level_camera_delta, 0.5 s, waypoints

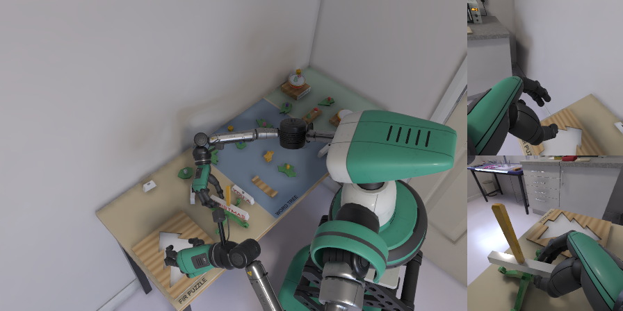R -53 1148 722, 54 77 -35, -52 -2 -85, 23, tips 15 26 125, 24 64 125, 7 65 126, -10 42 57, -22 41 52. L -136 952 453, -35 70 62, 87 0 50, 40, tips 15 -19 124, 24 -74 125, 7 -74 125, -10 -40 66, -21 -39 60. Base. Camera 1235, 0 78 63, 100 0 0

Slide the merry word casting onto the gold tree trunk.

R482463528501506501517t500493500i500510500m500510500r500497507l501498507 L500500500500500500499t500500500i500500500m500500500r500500500l500500500 B500500500
